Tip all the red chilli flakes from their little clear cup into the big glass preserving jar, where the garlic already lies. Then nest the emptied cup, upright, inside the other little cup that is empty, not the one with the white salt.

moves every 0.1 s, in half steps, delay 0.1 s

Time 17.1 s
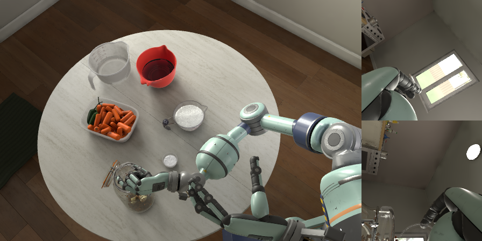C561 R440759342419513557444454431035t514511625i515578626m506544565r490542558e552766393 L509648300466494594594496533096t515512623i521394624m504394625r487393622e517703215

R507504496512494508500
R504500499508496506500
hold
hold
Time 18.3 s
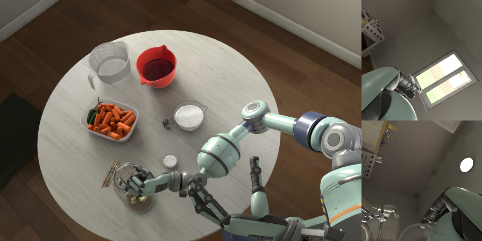C561 R441759341416504555450456426035t515511624i515578625m506544565r490542558e553766395 L509648300466494594594496533096t515512623i521394624m504394625r487393622e517703215

hold
hold
hold
hold
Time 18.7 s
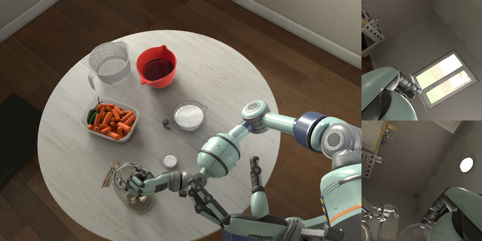C561 R441759342416504555450456426035t516510624i515577625m506544565r490542558e553766395 L509648300466494594594496533096t515512623i521394624m504394625r487393622e517703215

hold
hold
hold
hold
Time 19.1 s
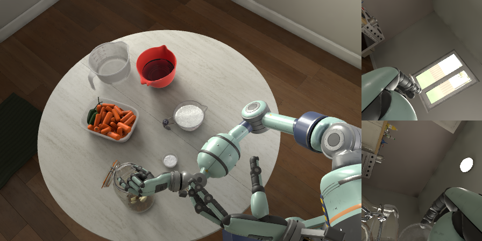C561 R441759342416504555450456426035t516510624i515577625m506544565r490542558e553766395 L509648300466494594594496533096t515512623i521394624m504394625r487393622e517703215

Rt499507500
hold
hold
hold
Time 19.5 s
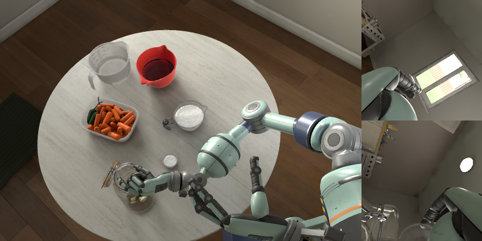C561 R441759342416504555450456426035t515510624i515577625m506544565r490542558e553766395 L509648300466494594594496533096t515512623i521394624m504394625r487393622e517703215

hold
hold
hold
hold
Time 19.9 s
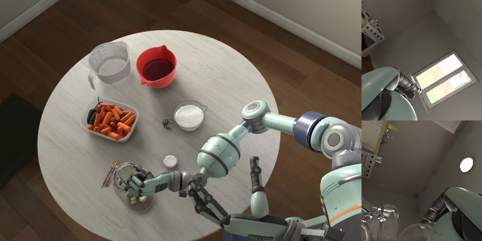C561 R441759342416504555450456426035t515510624i515577625m506544565r490542558e553766395 L509648300466494594594496533096t515512623i521394624m504394625r487393622e517703215

hold
hold
hold
hold
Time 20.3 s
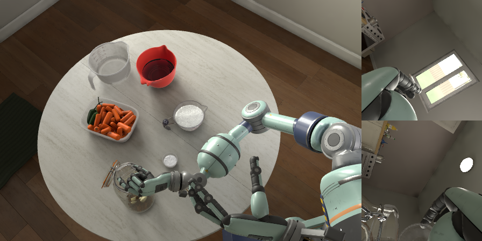C561 R441759342416504555450456426035t515510624i515577625m506544565r490542558e553766395 L509648300466494594594496533096t515512623i521394624m504394625r487393622e517703215

hold
hold
hold
hold
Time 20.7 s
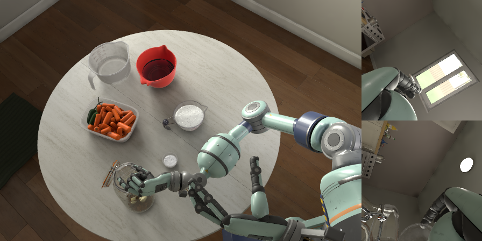C561 R441759342416504555450456426035t515510624i515577625m506544565r490542558e553766395 L509648300466494594594496533096t515512623i521394624m504394625r487393622e517703215

hold
hold
hold
hold
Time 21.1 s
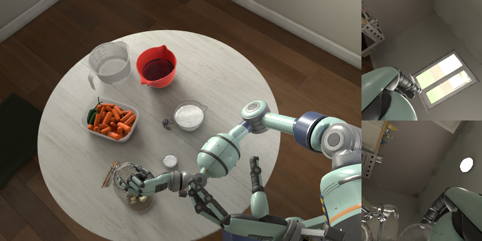C561 R441759342416504555450456426035t515510624i515577625m506544565r490542558e553766395 L509648300466494594594496533096t515512623i521394624m504394625r487393622e517703215

hold
hold
hold
hold
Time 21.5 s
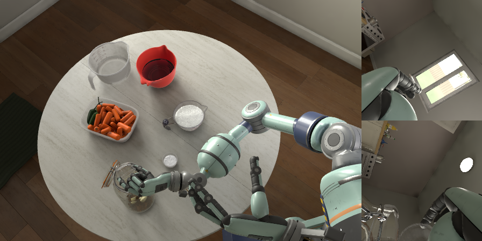C561 R441759342416504555450456426035t515510624i515577625m506544565r490542558e553766395 L509648300466494594594496533096t515512623i521394624m504394625r487393622e517703215

Rt501508500
hold
hold
hold
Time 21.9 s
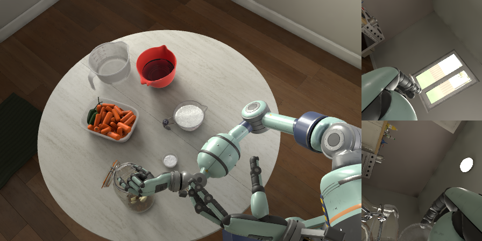C561 R441759342416504555450456426035t515511625i515578625m506544565r490542558e553766395 L509648300466494594594496533096t515512623i521394624m504394625r487393622e517703215

hold
hold
hold
hold
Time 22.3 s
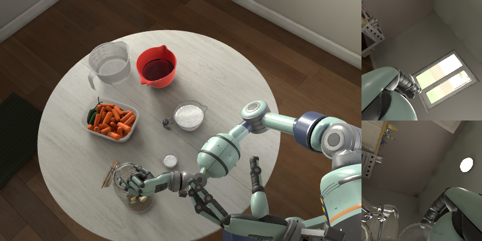C561 R441759342416504555450456426035t515511625i515578625m506544565r490542558e553766395 L509648300466494594594496533096t515512623i521394624m504394625r487393622e517703215

hold
hold
hold
R504496499497502500500
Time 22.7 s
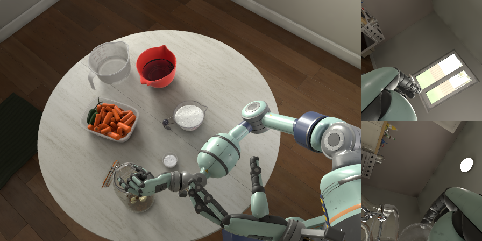C561 R441759342416504555450456426035t515511625i515578625m506544565r490542558e553766395 L509648300466494594594496533096t515512623i521394624m504394625r487393622e517703215

R504492499490504501500
R504488499479506500500
R506486500470508499500
R508484504460512500500
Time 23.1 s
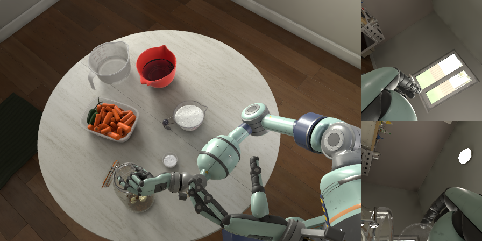C561 R441758342418510557447448433035t515511625i515578625m506544565r490542558e553767393 L509648300466494594594496533096t515512623i521394624m504394625r487393622e517703215

R513482502452514499500
R518484506446516498500e486522459
R525488511445518500500e490520461
R531494515445518500500
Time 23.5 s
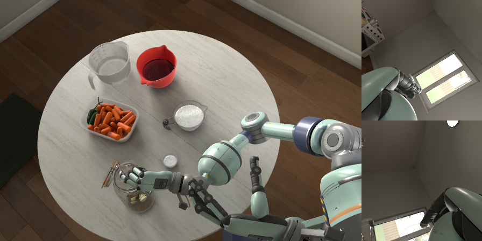C561 R444756343425533557440430461035t515511625i515578625m506544565r490542558e553771387 L509648300466494594594496533096t515512623i521394624m504394625r487393622e517703215

R540500519446518498500
R548510522446518498500
R553516526445518500500
R561526529445518500500e531530484
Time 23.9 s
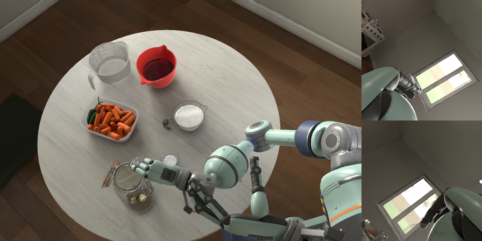C561 R453758347432556548437422501035t515511625i515578625m506544565r490542558e556778382 L509648300466494594594496533096t515512623i521394624m504394625r487393622e517703215

R570534530446516498500
R574540532448516497500
R577546532448518497500
R580554529449518499500
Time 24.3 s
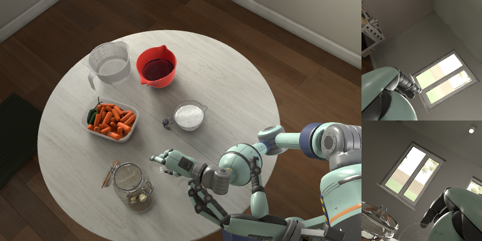C561 R467767353438573529438432539035t515511625i515578625m506544565r490542558e568785381 L509648300466494594594496533096t515512623i521394624m504394625r487393622e517703215

R579558528450516500500e576526493
R577564526452516499500e581520494
R576570525451516497500e586518490
R572576520451516497500e586514484
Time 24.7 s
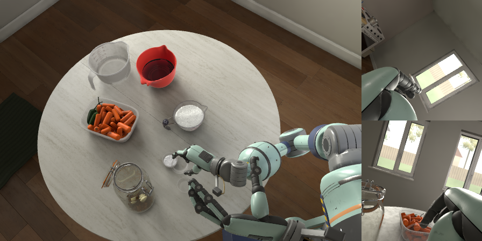C561 R484781358441580507444453568035t515511625i515578625m506544565r490542558e588791381 L509648300466494594594496533096t515512623i521394624m504394625r487393622e517703215

R564580517451516497500e581510481
R550578513453514498500e566506476
R536572509457514499500e547506476
R520562504465512499500
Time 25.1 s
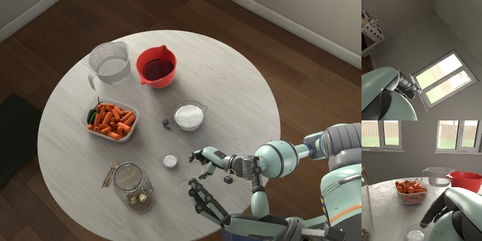C561 R496798361442580484452482586035t515511625i515578625m506544565r490542558e610792378 L509648300466494594594496533096t515512623i521394624m504394625r487393622e517703215

R510548502473508499500
R503530500482506500500
R502518499489504499500
R500508500
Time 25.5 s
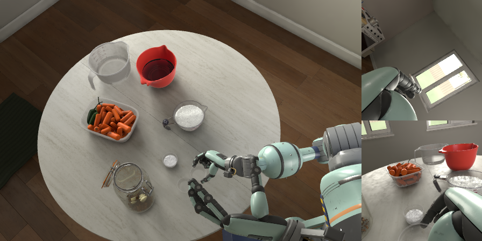C561 R497807361441576473457499590035t515511625i515578625m506544565r490542558e617792374 L509648300466494594594496533096t515512623i521394624m504394625r487393622e517703215

hold
hold
hold
hold
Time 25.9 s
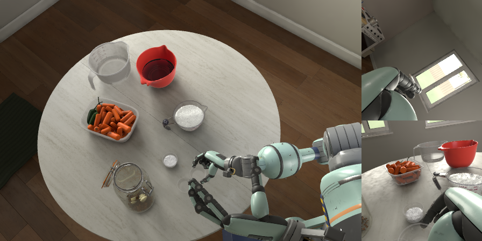C561 R497808361441576472458500591035t515511625i515578625m506544565r490542558e616793373 L509648300466494594594496533096t515512623i521394624m504394625r487393622e517703215

hold
hold
hold
hold
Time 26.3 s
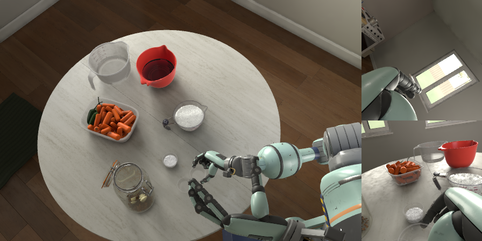C561 R497808361441576472458500591035t515511625i515578625m506544565r490542558e616793373 L509648300466494594594496533096t515512623i521394624m504394625r487393622e517703215

hold
hold
hold
hold
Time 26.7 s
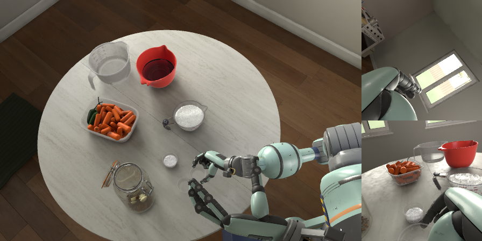C561 R497808361441576472458500591035t515511625i515578625m506544565r490542558e616793373 L509648300466494594594496533096t515512623i521394624m504394625r487393622e517703215

hold
hold
hold
hold
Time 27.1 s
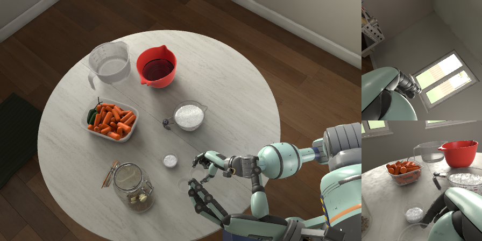C561 R497808361441576472458500591035t515511625i515578625m506544565r490542558e616793373 L509648300466494594594496533096t515512623i521394624m504394625r487393622e517703215

hold
hold
hold
hold
